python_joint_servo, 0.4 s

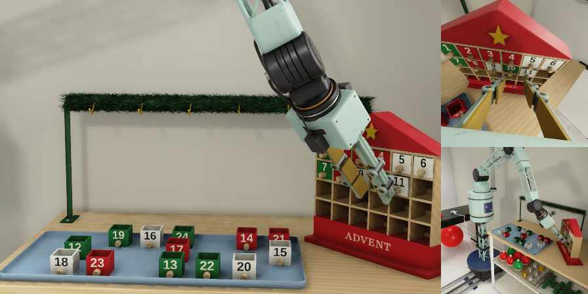R joints 11 63 89 92 32 45, 1044 -10 164, 50 44 -74, 66 -75 0, 54. Torso joints 341. Base. Camera 796 -1362 448, -4 99 -15, 100 4 1
arm.servo_j([0.188, 1.093, 1.558, 1.598, 0.560, 0.778])
arm.gripper.move(0.054)
torso.move(0.341)
base.move(0.000, 0.000, 0.000)

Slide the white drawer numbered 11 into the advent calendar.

arm.servo_j([0.183, 1.096, 1.548, 1.594, 0.558, 0.789])
